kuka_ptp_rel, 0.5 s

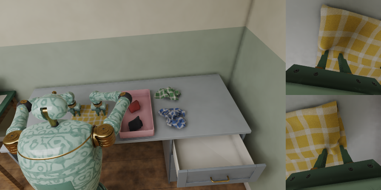R joints 101 24 -106 88 110 -86 93, 558 -106 15, 8 -1 -100, -4 -100 1, 41. L joints 101 21 -105 83 111 -86 86, 571 98 16, 8 0 -100, -3 -100 0, 32. Torso joints 232. Base. Camera -579 -474 1179, 75 1 -66, -4 -100 -7

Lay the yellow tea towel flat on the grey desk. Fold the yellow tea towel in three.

R: PTP_REL {A1 0.11, A2 0.78, A3 0.00, A4 0.43, A5 0.21, A6 -0.17, A7 -0.36}
R: GRIP(47.5)
L: PTP_REL {A1 0.02, A2 1.48, A3 0.10, A4 0.85, A5 -0.12, A6 0.10, A7 -0.68}
L: GRIP(45.7)
